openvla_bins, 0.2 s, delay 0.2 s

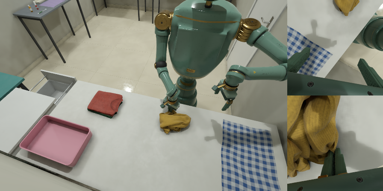R 200 114 1116, 5 64 77, -76 -48 44, 4. L 447 28 859, 4 62 78, -4 -78 62, 110. Base. Camera 964, -3 -62 -78

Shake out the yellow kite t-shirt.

124 113 107 119 135 136 4 128 128 128 128 128 128 255 128 128 128
